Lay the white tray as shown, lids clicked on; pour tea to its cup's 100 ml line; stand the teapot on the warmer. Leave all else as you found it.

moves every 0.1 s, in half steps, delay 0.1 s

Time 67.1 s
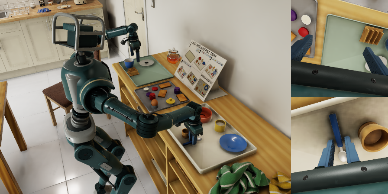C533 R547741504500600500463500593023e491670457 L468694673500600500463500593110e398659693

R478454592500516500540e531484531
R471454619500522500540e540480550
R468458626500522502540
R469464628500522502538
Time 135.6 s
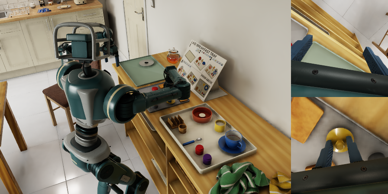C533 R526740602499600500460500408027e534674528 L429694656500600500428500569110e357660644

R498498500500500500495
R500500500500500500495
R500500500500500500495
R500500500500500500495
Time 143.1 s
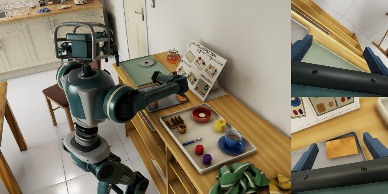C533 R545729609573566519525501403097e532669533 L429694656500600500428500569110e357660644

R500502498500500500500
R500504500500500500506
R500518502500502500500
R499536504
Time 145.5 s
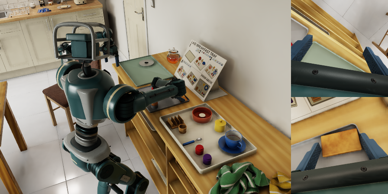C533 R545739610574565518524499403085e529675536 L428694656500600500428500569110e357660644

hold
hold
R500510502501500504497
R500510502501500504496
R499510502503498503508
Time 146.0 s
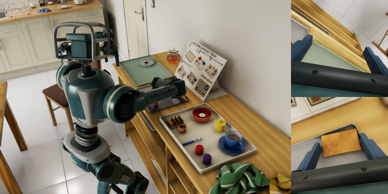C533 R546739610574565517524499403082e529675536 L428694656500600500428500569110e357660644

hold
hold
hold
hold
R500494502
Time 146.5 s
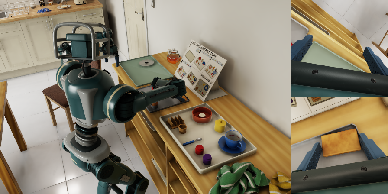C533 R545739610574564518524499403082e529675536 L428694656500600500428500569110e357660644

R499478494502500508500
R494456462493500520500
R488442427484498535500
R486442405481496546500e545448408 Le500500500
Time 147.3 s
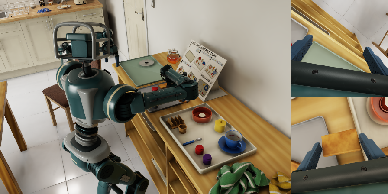C533 R541723583535593507529496404082e541663511 L429694656500600500428500569110e357660644

R477482386482494558500
R477492386482494558500
R477500392484494558500
R481508408486494551500
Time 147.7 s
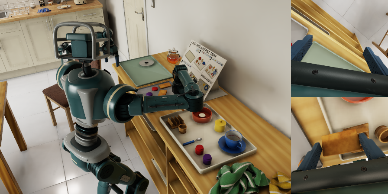C533 R536720559493600495534498406082e543664490 L429694656500600500428500569110e357660644

R485510432490496540500
R492506461493498522500
R497502486
hold
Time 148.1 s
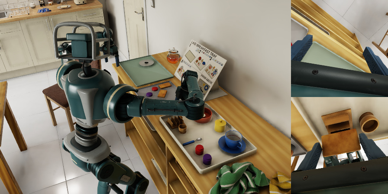C533 R533721547470595489537501407082e542667479 L429694656500600500428500569110e357660644

hold
R493504498495500512500
R484508494490500525500
R475510490487500536500
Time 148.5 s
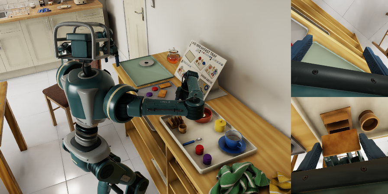C533 R532722547465593486537500407082e542668480 L429694656500600500428500569110e357660644

R472510488483500539500e503510520
R475508490486500535500
R482504494490500527500
R488502495494500516500
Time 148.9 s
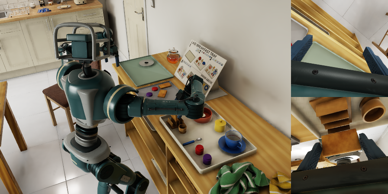C533 R527724544442579478536500407082e543671484 L429694656500600500428500569110e357660644

hold
hold
hold
R502510500
R504520499
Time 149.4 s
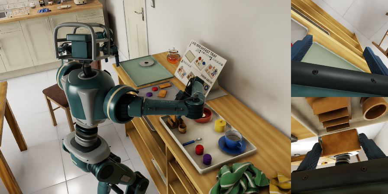C533 R526724544439575476537500407082e543672485 L429694656500600500428500569110e357660644

R502528500
R502530501
R500530502
R500528500
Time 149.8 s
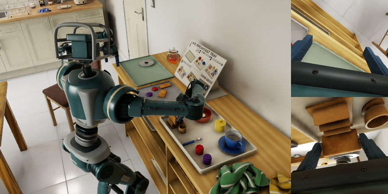C533 R526730544439575476537500407082e543674486 L429694656500600500428500569110e357660644

R500524500
R500518500
R500510500
hold
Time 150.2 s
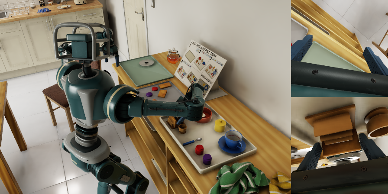C533 R526735544439575476537500407082e543676487 L429694656500600500428500569110e357660644

R500502500
hold
R500502500500500500517
hold
hold
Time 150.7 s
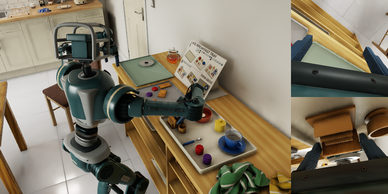C533 R526735544439575475536499407087e543676487 L429694656500600500428500569110e357660644

hold
hold
hold
hold
hold
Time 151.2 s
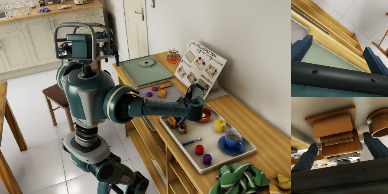C533 R526735544439575476537500407099e543676487 L429694656500600500428500569110e357660644

R500486500
R500472500
R500458500
R498452507501502496497
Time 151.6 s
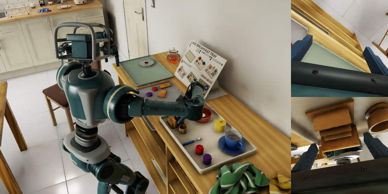C533 R526731544439575476536500407099e543675486 L429694656500600500428500569110e357660644

R483456546504506483500
R465470587504510468497
R453484613506510466500
R448492621505508472497
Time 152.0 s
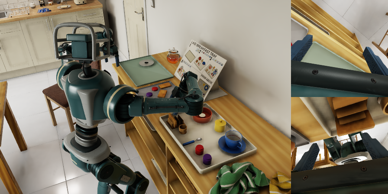C533 R521723556451585481532497405093e543671491 L429694656500600500428500569110e357660644

R447498623506508476500e487482611
R447500623507508478497e478480609
R446504621507508480500
R448506621505508480497
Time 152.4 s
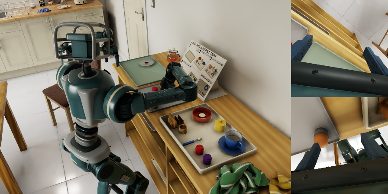C533 R511722579464592486526495404087e540667513 L429694656500600500428500569110e357660644

R449510622507508478500
R449514622509508477497
R450520620508510475500
R455524615510510473497
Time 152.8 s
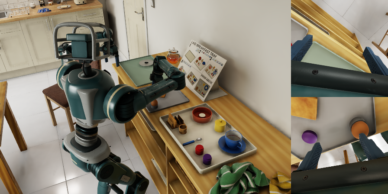C533 R499725608481598492519496402081e529665537 L429694656500600500428500569110e357660644

R466530593512510472500
R479530565510508475497
R492520533506506484500
R499508511502502493497
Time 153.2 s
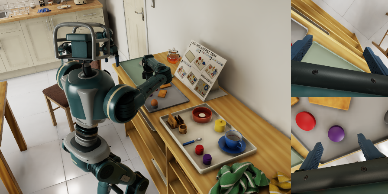C533 R492730626499600499513499401075e513665554 L429694656500600500428500569110e357660644

hold
R502500500502500500497
hold
R502500500500500500497
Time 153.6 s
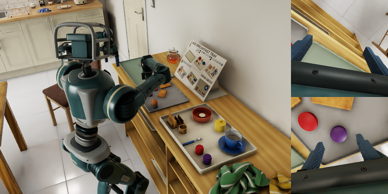C533 R492731626501600500512500401069e511665555 L429694656500600500428500569110e357660644

hold
R500504500500500500496
R499524502
R499542504
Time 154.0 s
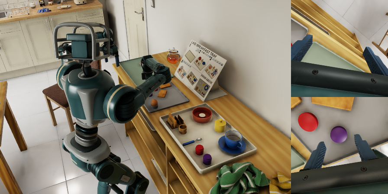C533 R492731626501600501512500401062e512665555 L429694656500600500428500569110e357660644

R499548504499500502500
R499540502
R500532500
R500524500
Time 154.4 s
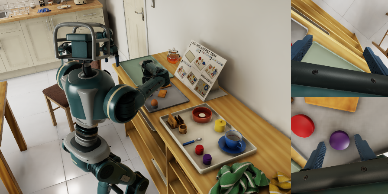C533 R492741627499600500512500401062e510671556 L429694656500600500428500569110e357660644

R500514500
hold
hold
R500498500500500500460
R500500500500500500460
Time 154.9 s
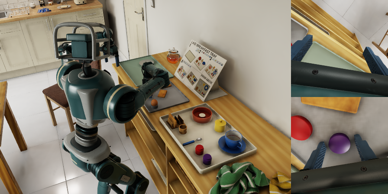C533 R492743627500600500512500401062e510672556 L429694656500600500428500569110e357660644

R500500500500500500460
R500500500500500500460
R500500500500500500460
R500500500500500500490
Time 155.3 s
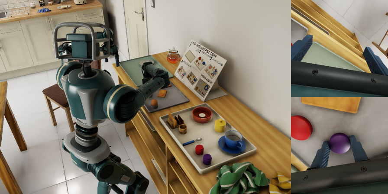C533 R492743627500600500512500401043e510672556 L429694656500600500428500569110e357660644

R500500500500500500490
R500500500500500500490
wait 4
R500486500
R505472497
R533456483500506500500
R564448467500512500500
